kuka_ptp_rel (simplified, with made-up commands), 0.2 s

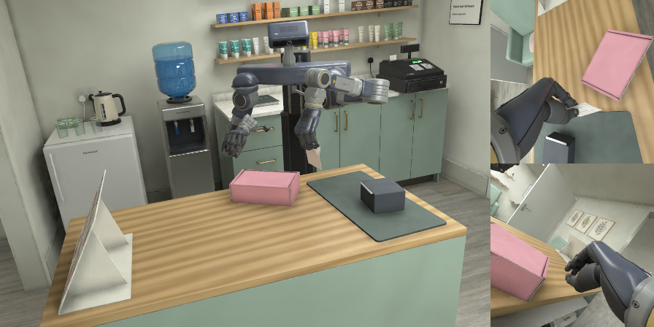R joints 102 22 -132 141 -33 -58 42, 435 -143 993, 71 1 -70, 70 1 71, 1, tips 14 36 123, 22 52 126, 3 51 126, -13 51 122, -28 53 109. L joints 36 104 -75 69 97 -93 7, 544 186 1079, -33 16 -93, -82 45 36, 0, tips 14 -40 125, 21 -48 125, 5 -53 124, -13 -47 122, -28 -49 109. Torso joints 529. Base. Camera 1919 463 1555, -87 -34 -35, -33 94 -8

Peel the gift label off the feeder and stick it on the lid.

R: PTP_REL {A1 0.04, A2 0.07, A3 -0.08, A4 -0.01, A5 -0.07, A6 0.03, A7 0.11}
R: GRIP(0.5)
R: SET_thumb({thumb_x 0.6, thumb_y 1.9, thumb_z 0.1})
R: SET_index({index_x -1.0, index_y -1.3, index_z 0.1})
L: PTP_REL {A1 -5.87, A2 1.60, A3 -2.05, A4 0.23, A5 -0.94, A6 0.05, A7 12.21}
